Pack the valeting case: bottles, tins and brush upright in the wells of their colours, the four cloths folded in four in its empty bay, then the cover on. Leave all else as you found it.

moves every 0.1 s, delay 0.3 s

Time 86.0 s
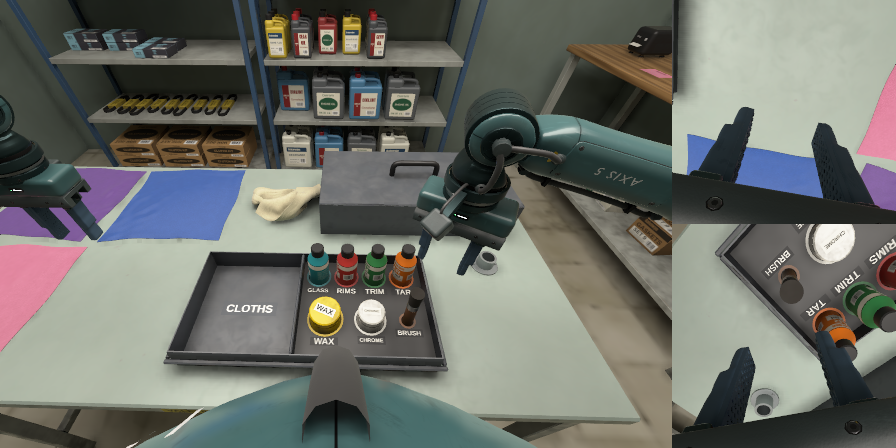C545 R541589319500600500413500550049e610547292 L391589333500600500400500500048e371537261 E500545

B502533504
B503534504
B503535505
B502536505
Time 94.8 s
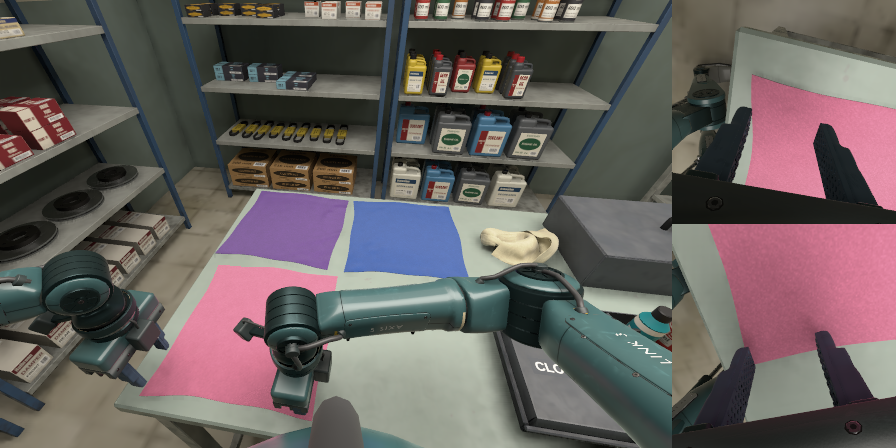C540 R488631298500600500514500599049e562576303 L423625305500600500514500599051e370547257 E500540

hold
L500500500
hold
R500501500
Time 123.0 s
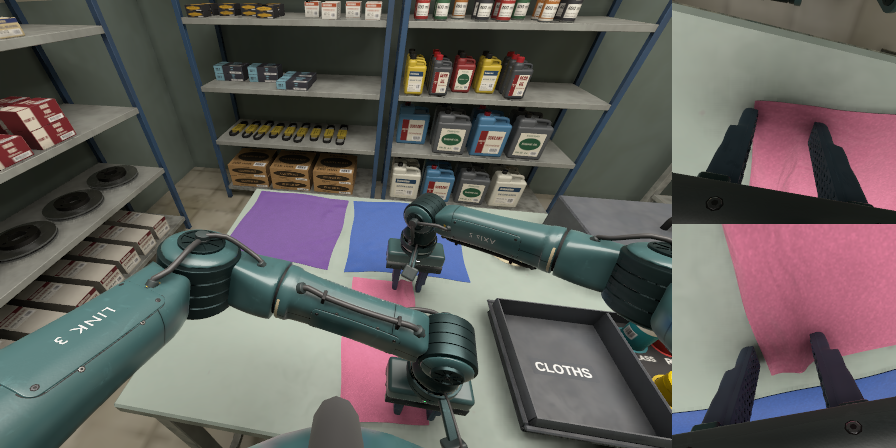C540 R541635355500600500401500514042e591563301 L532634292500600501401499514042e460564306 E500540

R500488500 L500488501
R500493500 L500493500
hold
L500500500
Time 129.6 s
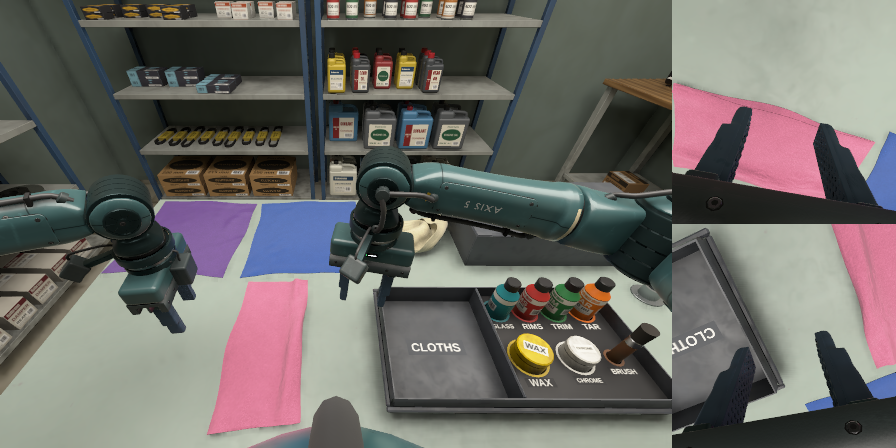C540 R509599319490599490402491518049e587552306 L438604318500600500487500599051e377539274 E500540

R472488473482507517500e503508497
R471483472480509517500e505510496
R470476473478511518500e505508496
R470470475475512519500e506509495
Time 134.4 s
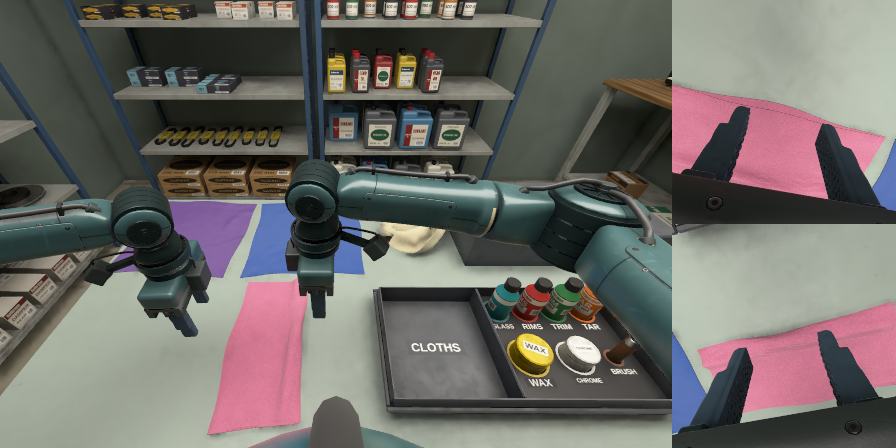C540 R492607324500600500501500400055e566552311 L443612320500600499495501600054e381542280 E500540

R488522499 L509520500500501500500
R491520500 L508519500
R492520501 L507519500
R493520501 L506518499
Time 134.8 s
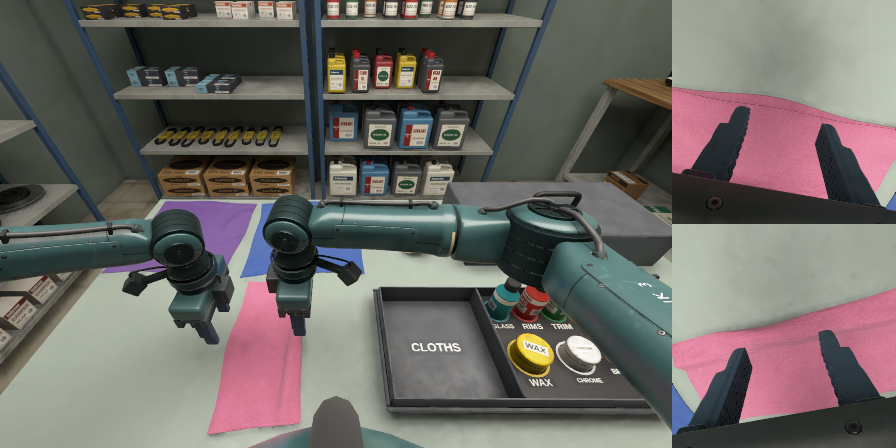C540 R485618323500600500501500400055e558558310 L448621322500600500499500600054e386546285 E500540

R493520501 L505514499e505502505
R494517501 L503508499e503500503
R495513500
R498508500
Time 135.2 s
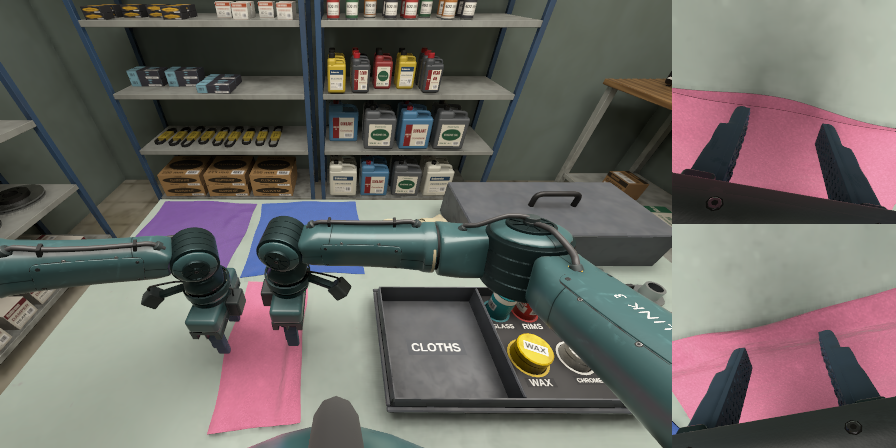C540 R481627324500600500501500400055e554562309 L450629321500600500499500600054e388550287 E500540

hold
hold
hold
R500504500499501500500 L501503500
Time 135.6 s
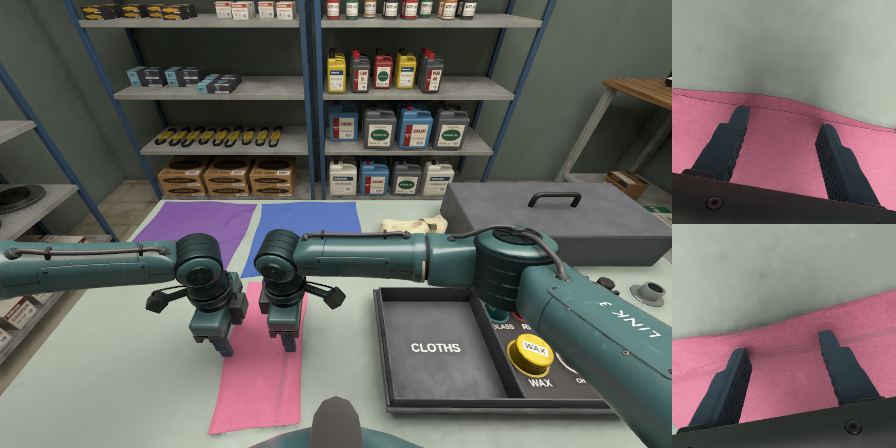C540 R480631324500600500501500400055e553564308 L451630321500600500499500600054e389550288 E500540

R501509500 L502507500
R501510500 L502508500
R500507500 L502507501
R500506500 L501505500
R500505500 L500505500
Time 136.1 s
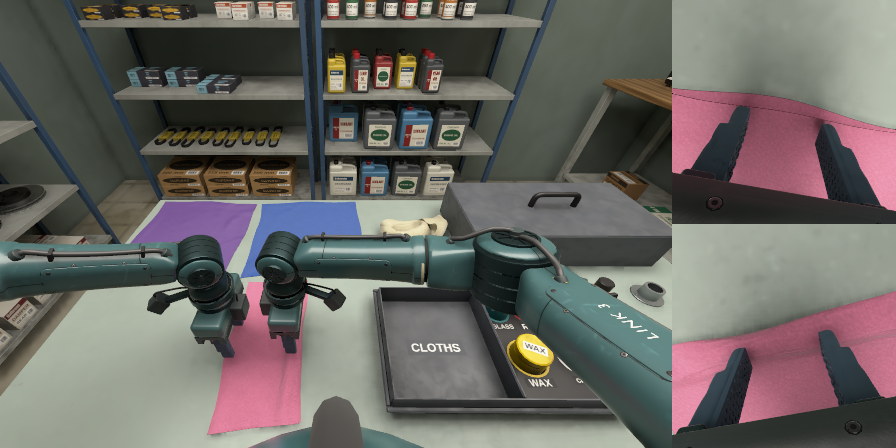C540 R480634323500600499500499400055e553566308 L451632321500600500499500600054e389551288 E500540

R500503500 L500504500
L500504500
hold
hold
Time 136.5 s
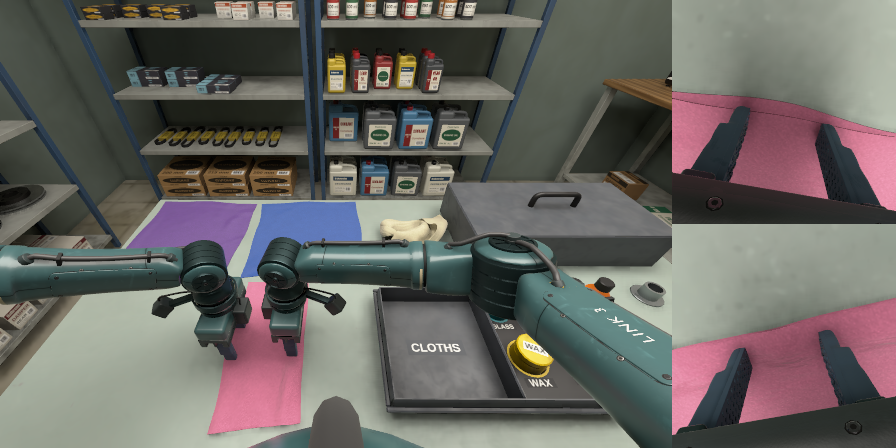C540 R480636324500600499500499400055e552567307 L452634322500600500499500600054e390552288 E500540

R500501500
hold
R500501500500500500493 L500502500500500500493
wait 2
R500501500500500500497
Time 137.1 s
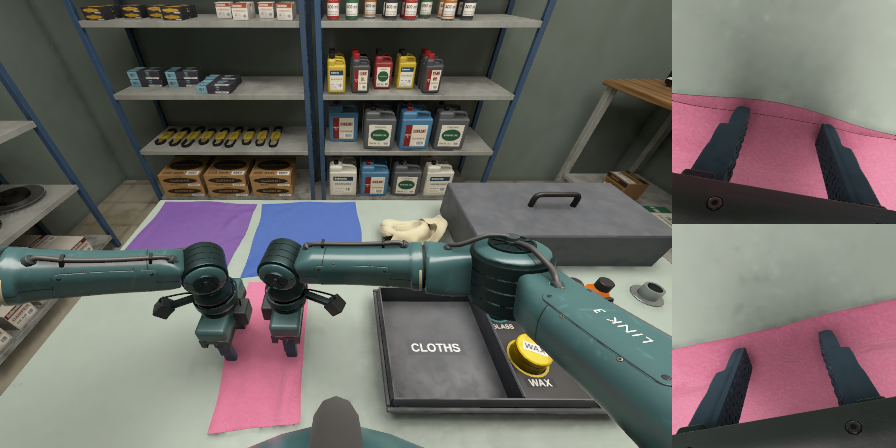C540 R480636324500600500500500400050e552567307 L452634322500600500499500600049e390552289 E500540

hold
hold
R500501501500500500493 L500502500500501500493
hold
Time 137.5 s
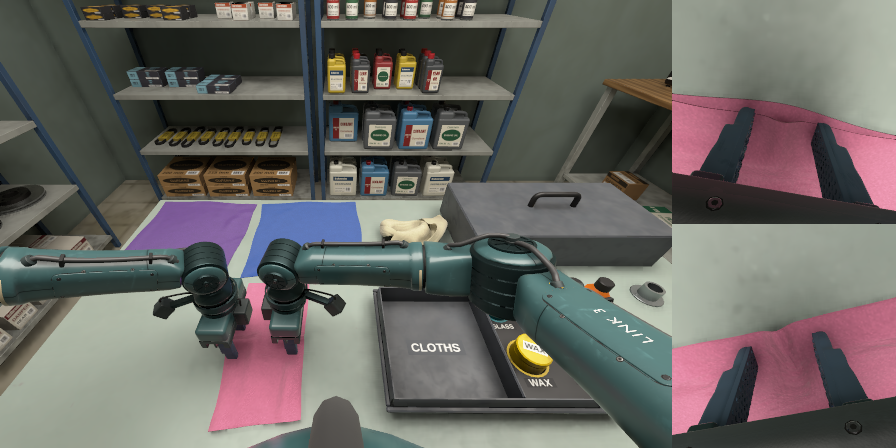C540 R480636324500600500500500400045e552567307 L452634322500600500499500600047e390552289 E500540

L500502500500500500500
R500501500 L500502500500500500497
hold
hold
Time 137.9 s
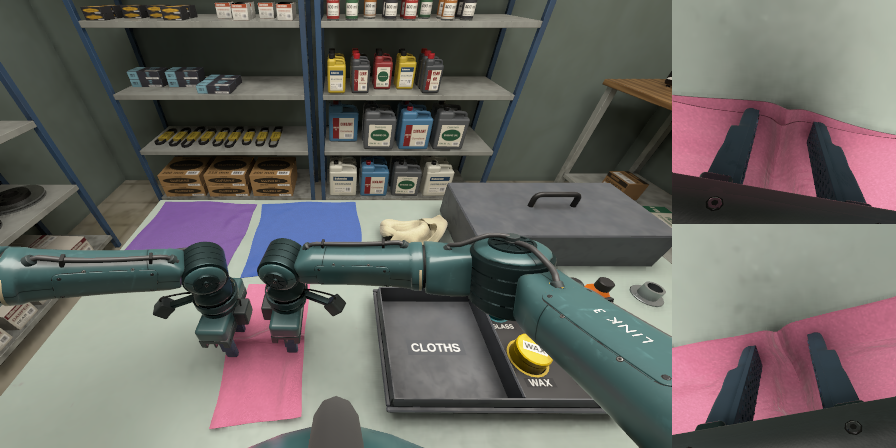C540 R480636324500600500500500400038e552567307 L452634322500600500500500600040e390552289 E500540

R500501500500500500493 L500502499500500500493
hold
L499502500
hold
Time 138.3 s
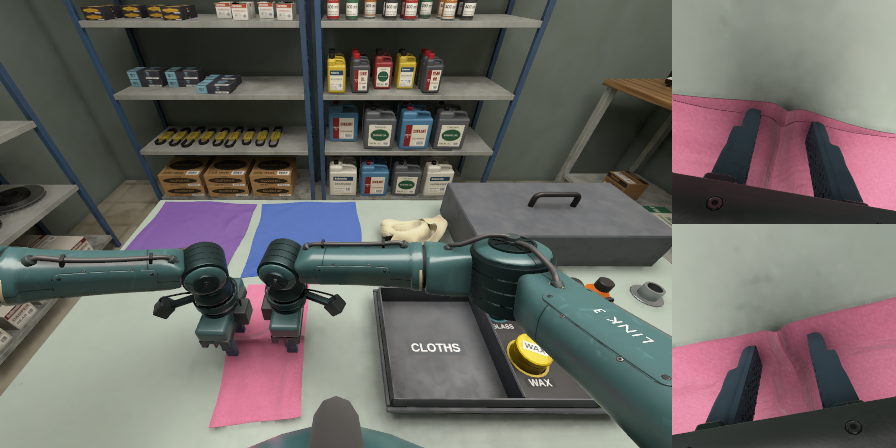C540 R480636324500600500500500400035e552567307 L452634322500600500500500600030e390552289 E500540

hold
R500501501500500499493 L499502500500500500493
hold
R500501500500500500497
hold
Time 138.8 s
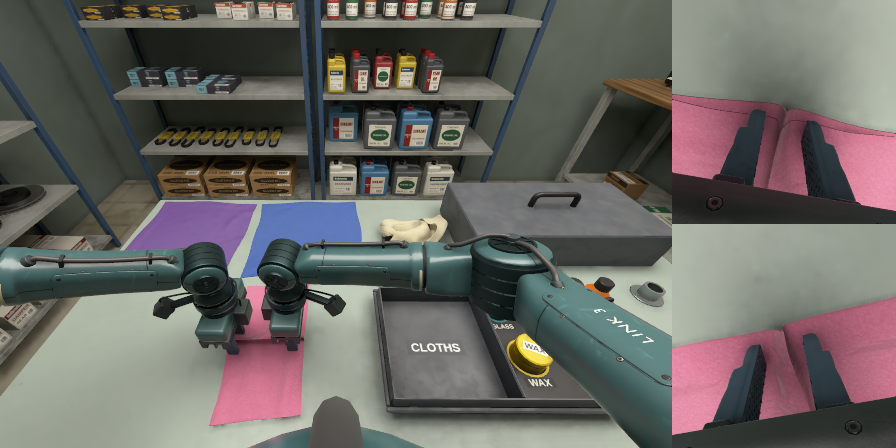C540 R480636324500600500500500400024e552567307 L452634322500600500500500600024e390552288 E500540

hold
R500501500500500500493 L500502500500500501493
hold
L500502500500500500497
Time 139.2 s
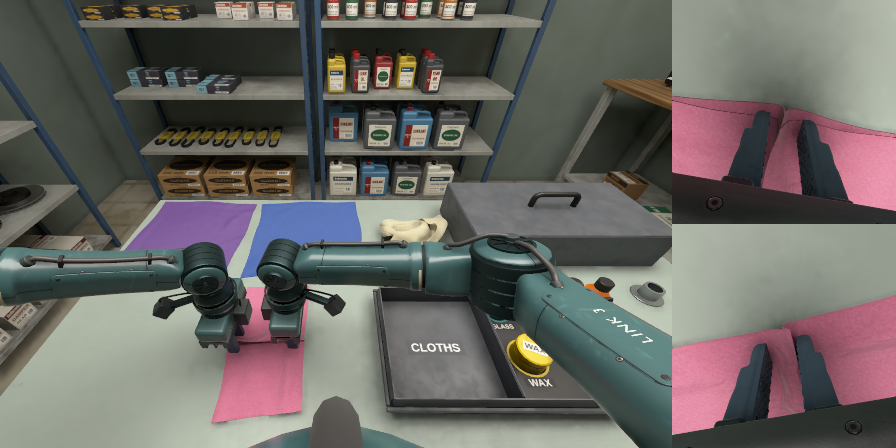C540 R480636324500600500500500400021e552567307 L452634322500600500500500600024e390552288 E500540

hold
L499502499
R500501500499500500494 L499502499499500500494
hold
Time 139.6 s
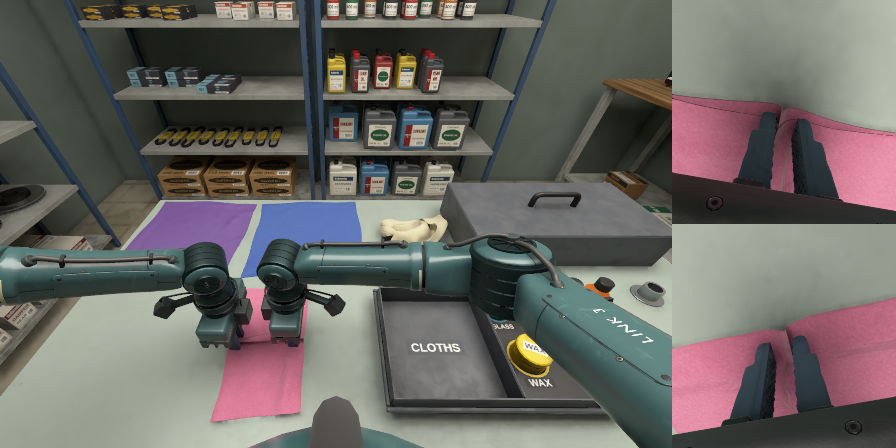C540 R480636324500600500500500400015e552567307 L452634322500600501500499600015e390552289 E500540

R500501501500500500497
hold
R501501501500500500504 L499503499500500501497
R501501501500500500497 L499503499500500501496
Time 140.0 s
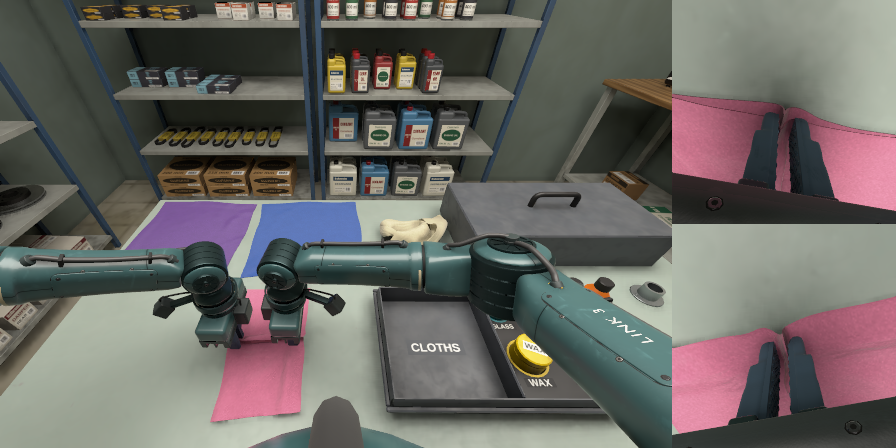C540 R480636324500600499500499400005e552567307 L452634322500600500500500600011e390552289 E500540

R501501500500500500497
L499504499499500500497
R501501501500500499497 L499503499499500500504
L498504499
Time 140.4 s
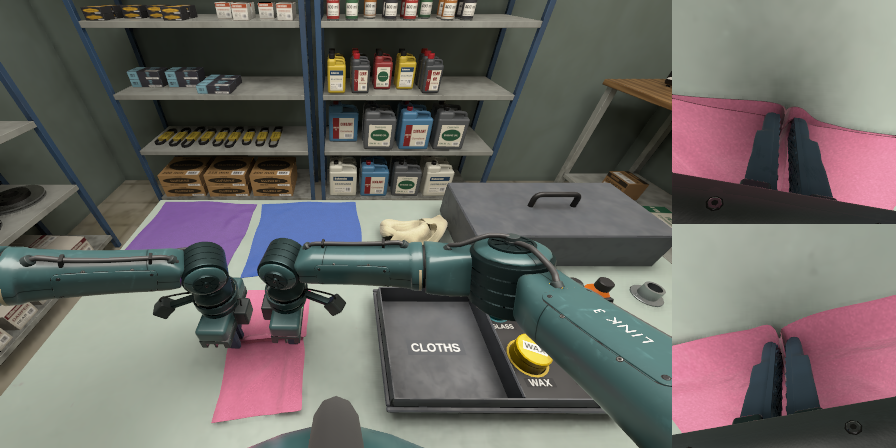C540 R480636324499600499500499400004e552567307 L452634322500600501500499600009e390552289 E500540

hold
R501501500500500500504
hold
hold
hold
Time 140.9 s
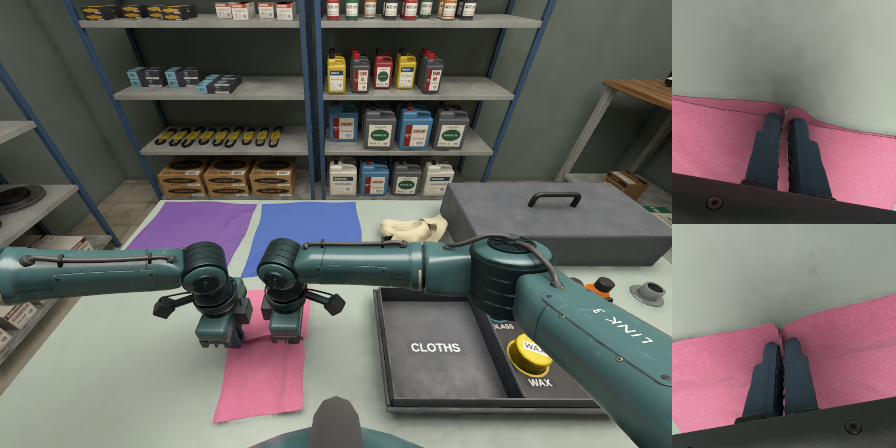C540 R480636324500600499500499400004e552567307 L452634322501600501500499600009e390552289 E500540

hold
R501494501 L498497500
R501487501 L498489500
R500477500 L499480500499499501504
R499470500e501482506 L500472500499499500504
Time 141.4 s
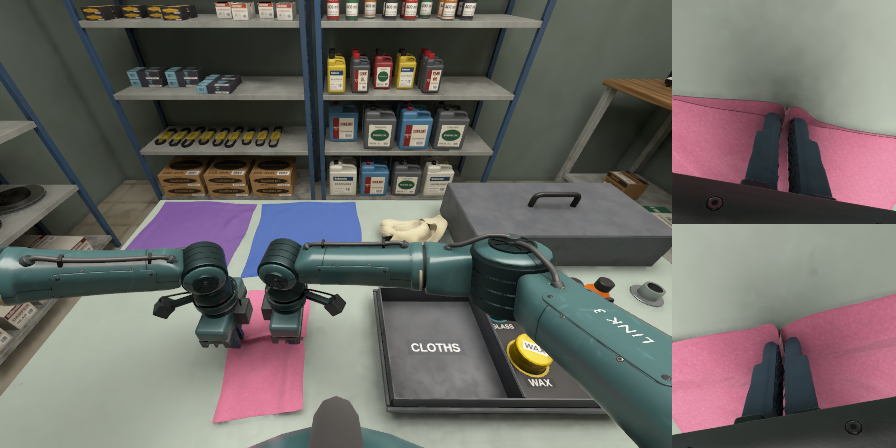C540 R480635324499600499501499400004e552567307 L452633322501600501500499600008e390552288 E500540

R500467500500500499500 L500467501500500500500
R500467500 L500467500
R500467500 L500467500
R500467500 L500467501e498484499
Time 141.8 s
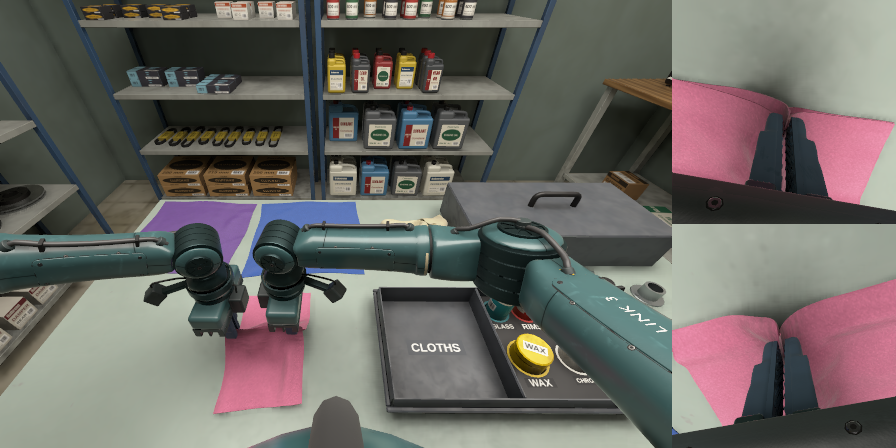C540 R480624324500600500500500400004e553560309 L452622322500600500499500600005e388547287 E500540

R500467499 L500467501e498483500
R500468500e500490502 L500467500e499485499
R500468500e500482502 L500467500499499501500e500486498
R500468500 L500468501e499487499
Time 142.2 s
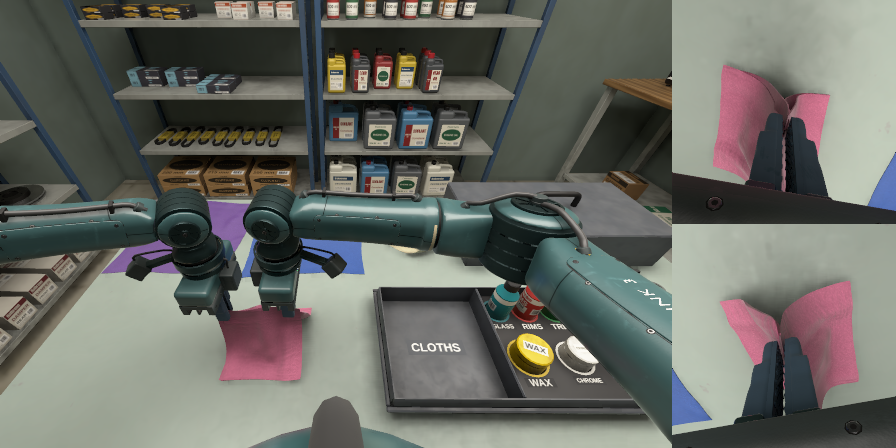C540 R480609324500600499500499400004e554553311 L452607322500600500500500600005e387540286 E500540

R500468500 L501469501e499488499
R500470500 L501470501e500487499
R500477500501499499500 L500477501
R500485500 L500485500
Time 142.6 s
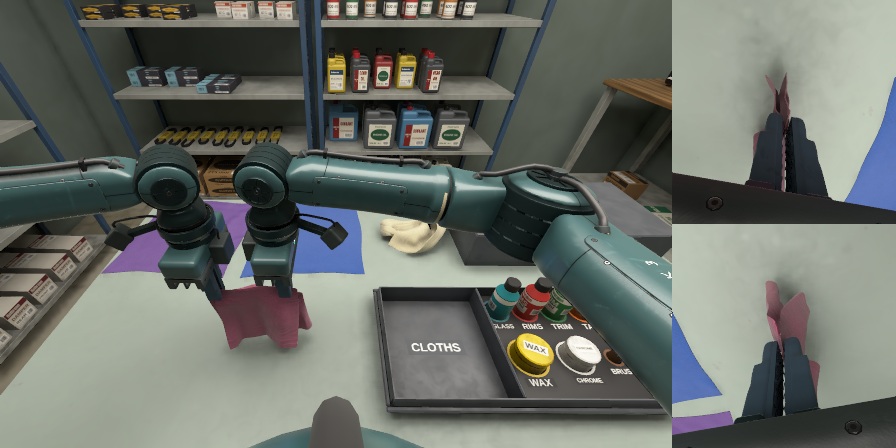C540 R480595324500600499500499400004e554546312 L452593322499600499499501600005e386535286 E500540

R499493500500500500500 L500493500
hold
hold
hold
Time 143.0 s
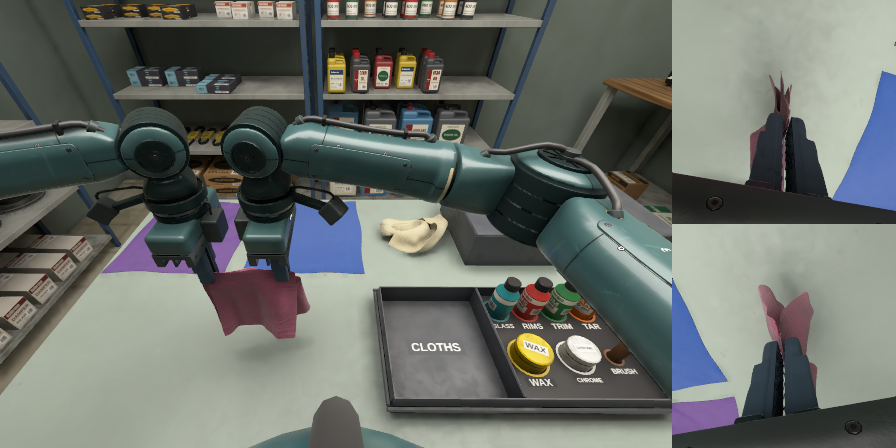C540 R480587324501600500501500400004e553542312 L452585322499600499499501600005e387531286 E500540

hold
hold
hold
hold
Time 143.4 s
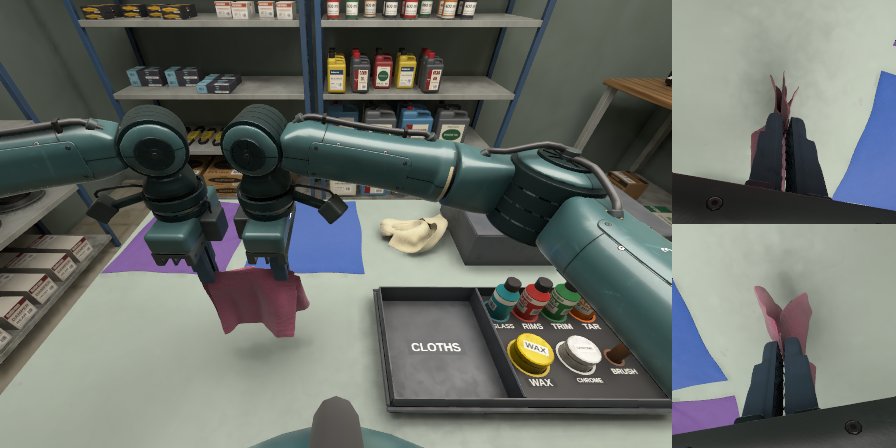C540 R480587324501600500500500400004e553542312 L452586322499600499499501600005e387531286 E500540

hold
hold
hold
hold
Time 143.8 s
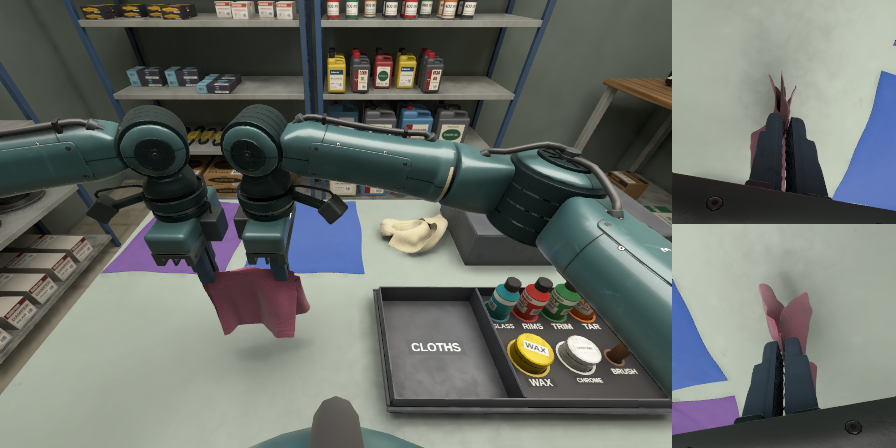C540 R480587324501600500500500400004e553542312 L452586322499600499499501600005e387531286 E500540

hold
hold
hold
hold
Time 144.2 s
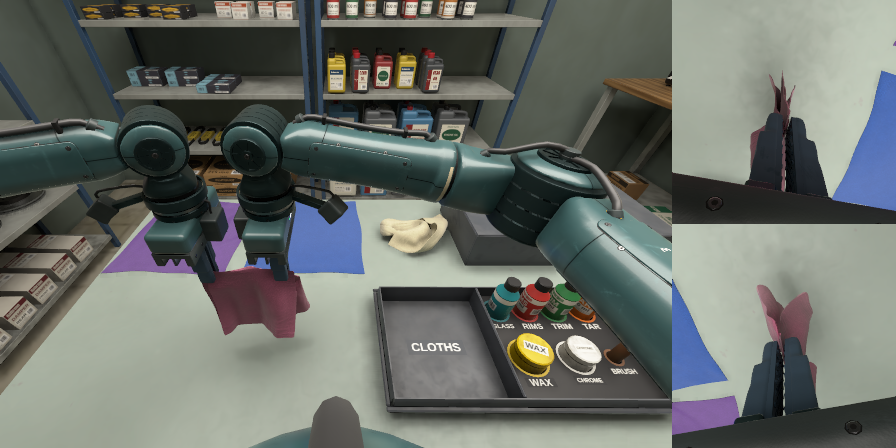C540 R480587324501600500500500400004e553542312 L452586322499600499499501600005e387531286 E500540

R507499502501499500500 L506500502501499500500
R514499505 L513499505502499499500
R524498509502499500500 L523499509503500499500
R531498511503499500500 L531499513504500500500
R538498513504500500500 L538498515505500500500
R542499514505500500500 L542497516505500500500
